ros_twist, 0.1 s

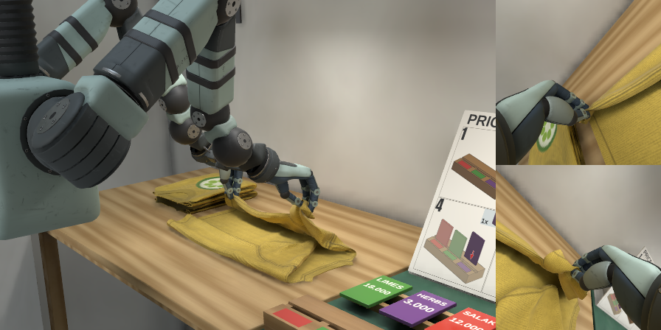R 522 -79 89, 30 -1 -95, 95 -7 30, 0, tips 14 42 100, 18 50 105, 4 48 105, -11 43 102. L 542 210 50, 8 1 -100, -98 -16 -8, 0, tips 12 -31 105, 18 -41 105, 3 -39 106, -11 -38 102. Base. Camera -193 -1066 465, 51 83 -23, 85 -53 -5

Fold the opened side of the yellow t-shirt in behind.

right_twist: {linear: {x: -0.045, y: -0.006, z: -0.026}, angular: {x: 0.01, y: -0.07, z: -0.12}}
right_gripper: {position: 0.000}
right_thumb: {thumb_x: 0.000, thumb_y: 0.000, thumb_z: 0.000}
right_index: {index_x: 0.000, index_y: 0.000, index_z: 0.000}
right_middle: {middle_x: 0.000, middle_y: 0.000, middle_z: 0.000}
right_ring: {ring_x: 0.000, ring_y: 0.000, ring_z: 0.000}
left_twist: {linear: {x: -0.023, y: 0.011, z: -0.018}, angular: {x: 0.08, y: -0.05, z: -0.06}}
left_gripper: {position: 0.000}
left_thumb: {thumb_x: 0.000, thumb_y: 0.000, thumb_z: 0.000}
left_index: {index_x: 0.000, index_y: 0.000, index_z: 0.000}
left_middle: {middle_x: 0.000, middle_y: 0.000, middle_z: 0.000}
left_ring: {ring_x: 0.000, ring_y: 0.000, ring_z: 0.000}
cmd_vel: {linear: {x: 0.000, y: 0.000}, angular: {z: 0.00}}
